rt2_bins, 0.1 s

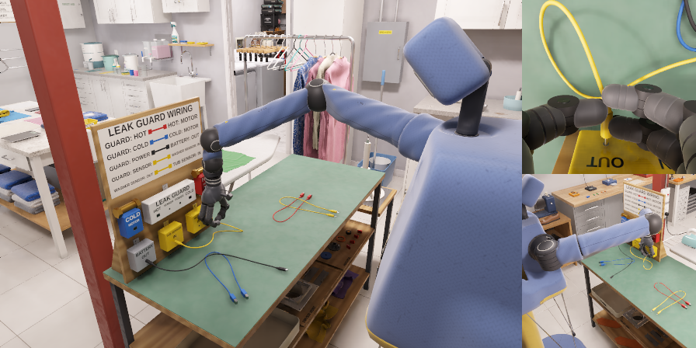R 879 -111 72, 4 0 -100, -1 100 0, 0, tips 0 -13 159, 15 3 160, -15 11 161. Base. Camera -22 801 843, 54 -74 -40, -81 -58 -2

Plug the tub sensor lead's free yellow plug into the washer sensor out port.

0 128 128 128 128 128 128 255 128 130 126 128 126 126 128 126 126 128 128 128
